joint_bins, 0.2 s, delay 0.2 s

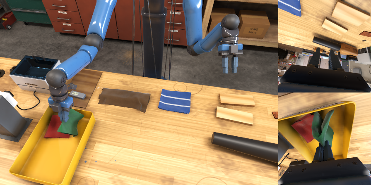R joints 9 54 54 -2 -91 -4, 762 -325 1011, 27 -7 -96, 10 99 -5, 6. L joints 39 12 141 21 -111 -13, 461 423 1114, 70 12 -71, -17 98 0, 30. Torso joints 687. Camera 1181 131 1799, -61 -13 -78, -16 99 -4

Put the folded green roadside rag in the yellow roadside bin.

128 128 128 128 128 128 18 128 128 128 128 128 128 82 128
